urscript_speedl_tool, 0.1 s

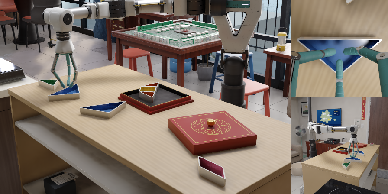R -348 597 1781, 0 100 1, 89 0 46, 19, tips 0 -16 200, 14 8 199, -14 8 199. Base. Camera 652, 0 35 94, 100 1 0

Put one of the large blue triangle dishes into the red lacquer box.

speedl(in_tool([-0.006, -0.001, 0.090, 0.05, -0.05, 0.00]), a=5)
rq_move(216)
set_thumb([0.000, -0.061, 0.000])
set_index([0.054, 0.030, -0.005])
set_middle([-0.045, 0.035, -0.003])
set_base([0.000, 0.000, 0.00])
